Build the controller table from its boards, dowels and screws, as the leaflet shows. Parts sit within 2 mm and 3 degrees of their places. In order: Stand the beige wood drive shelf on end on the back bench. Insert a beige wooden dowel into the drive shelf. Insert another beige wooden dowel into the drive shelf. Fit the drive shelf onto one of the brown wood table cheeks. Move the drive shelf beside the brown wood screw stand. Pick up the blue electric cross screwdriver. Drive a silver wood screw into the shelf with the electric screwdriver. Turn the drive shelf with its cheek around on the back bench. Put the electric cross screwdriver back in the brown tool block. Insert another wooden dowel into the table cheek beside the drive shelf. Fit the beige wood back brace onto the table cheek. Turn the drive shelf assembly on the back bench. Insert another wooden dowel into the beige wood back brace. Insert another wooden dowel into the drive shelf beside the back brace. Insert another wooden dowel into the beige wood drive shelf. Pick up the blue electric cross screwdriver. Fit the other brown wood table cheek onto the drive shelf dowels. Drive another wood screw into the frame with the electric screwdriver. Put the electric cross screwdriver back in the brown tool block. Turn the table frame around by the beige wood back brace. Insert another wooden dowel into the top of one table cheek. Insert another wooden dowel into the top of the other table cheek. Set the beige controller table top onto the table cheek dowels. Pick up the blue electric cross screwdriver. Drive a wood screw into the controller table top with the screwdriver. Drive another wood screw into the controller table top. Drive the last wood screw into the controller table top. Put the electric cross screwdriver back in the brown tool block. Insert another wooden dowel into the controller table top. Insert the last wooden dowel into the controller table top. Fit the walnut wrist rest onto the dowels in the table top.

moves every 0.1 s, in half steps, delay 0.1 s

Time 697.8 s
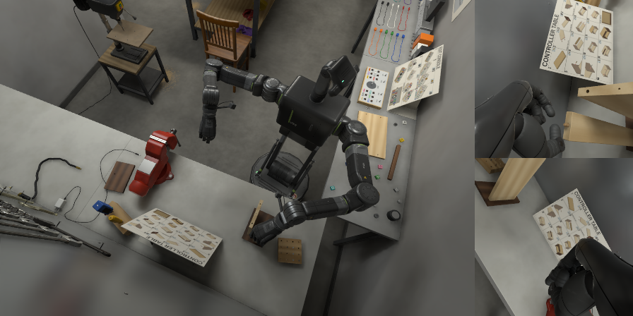C566 R465761397483599500499500400000t521544580i518547624m506544574r490540566l477539560e468744492 L523766281498596472597509523004t517467606i518439608m506456574r490460566l479461559e623736315

L504478502
L507462499501498501500i499499500
L526466487504492502500
L549490470507486499500e526492498
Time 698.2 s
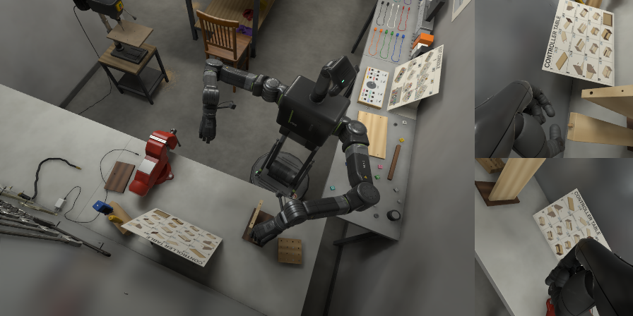C566 R465761397483599500499500400000t521544580i518547624m506544574r490540566l477539560e468744492 L523763281498596472597509524004t517467606i518439608m506456574r490460566l479461559e623734315

L563532462506486500500e545512493
L567568464503490500500e557532490
L564592472503492500500e558540492
L557598479501494499500
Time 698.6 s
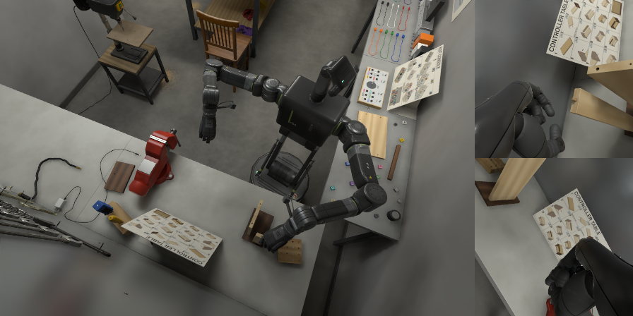C566 R465761397483599500499500400000t521544580i518547624m506544574r490540566l477539560e468745492 L534768275500597476594508532005t517467606i518438608m506456574r490460566l479461559e631737314

L551604487500494500500
L548604493500494500500
L542604498500494500500
L540608501497496500500
